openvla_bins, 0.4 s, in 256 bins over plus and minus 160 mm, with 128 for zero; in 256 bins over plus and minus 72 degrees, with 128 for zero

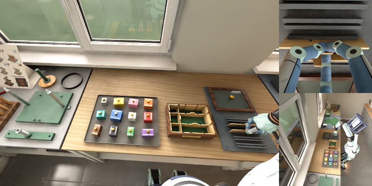R 598 203 652, 0 58 81, -84 -44 32, 0, tips 0 -4 146, 5 4 145, -9 7 146. Base. Head 3 54. Camera 709, 0 -58 -81

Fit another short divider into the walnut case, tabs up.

113 100 95 128 132 133 59 128 128 128 128 128 128 128 128 128 128 128 128 128 128
